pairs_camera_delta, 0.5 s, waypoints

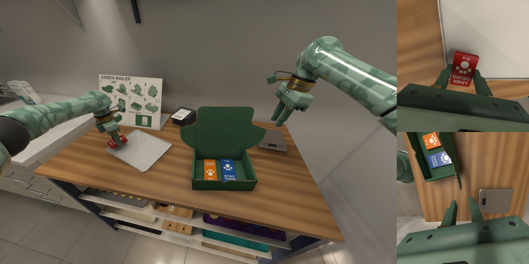R 289 -42 486, -15 76 63, 3 -63 78, 27. L -409 40 662, -1 78 63, 74 43 -52, 49. Base. Head 11 39. Camera 503, 0 -78 -63

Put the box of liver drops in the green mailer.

R: position x=+0 y=+0 z=+0 | L: position x=+175 y=+29 z=-97 rotation rx=-0.2 ry=-15.1 rz=-12.1 grip=-11 | base forward=+0 left=+0 turn_left=+0.0 | head pan=-0.2 tilt=+0.0
